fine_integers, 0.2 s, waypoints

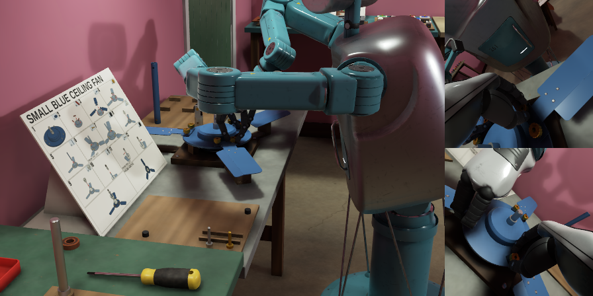R 465 -65 77, -1 0 -100, 100 8 -1, 10, tips 14 34 124, 24 59 125, 6 60 125. L 469 55 77, 0 -1 -100, 92 38 0, 10, tips 16 -34 124, 24 -60 125, 6 -60 125. Base. Camera 146 1512 616, 22 -91 -36, -97 -23 -2
46485,-6548,7684,-21236,-22995,70,1036,1360,3398,12373,2371,5907,12458,611,5962,12492,46868,5459,7655,17389,26068,-63,1030,1556,-3438,12404,2449,-5963,12482,649,-5972,12499,0,0,0

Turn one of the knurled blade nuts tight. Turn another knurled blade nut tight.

46642,-6592,7784,-25594,-18196,-62,0,1696,5103,11782,2194,5271,12245,575,5182,12143,46730,5466,7742,22200,22235,-22,0,1566,-4939,11905,2249,-5363,12283,622,-5461,12191,4,1,2
